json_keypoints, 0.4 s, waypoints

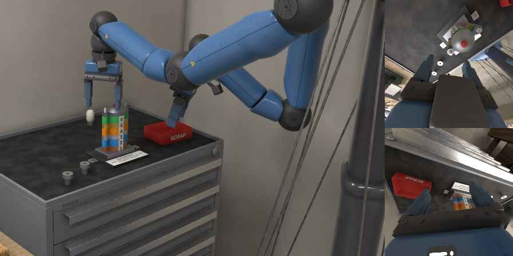R 416 -200 128, 28 1 -96, 0 100 1, 94. L 606 -108 173, 0 0 -100, -99 -12 0, 72. Base. Camera 46 1407 705, 18 -92 -35, -97 -22 6
{"right": {"points": [382.2, -201.2, 243.3, 415.9, -256.5, 127.3, 415.6, -142.6, 128.8]}, "left": {"points": [605.7, -107.7, 292.8, 559.9, -113.2, 172.9, 651.4, -101.9, 172.8]}, "base": [0.0, 0.0, 0.000]}

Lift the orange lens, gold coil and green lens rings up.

{"right": {"points": [382.8, -201.0, 242.5, 416.2, -255.9, 126.3, 415.9, -142.0, 128.2]}, "left": {"points": [585.1, -153.5, 282.8, 543.9, -132.2, 162.9, 626.1, -174.0, 162.7]}, "base": [-0.2, 0.0, 0.000]}
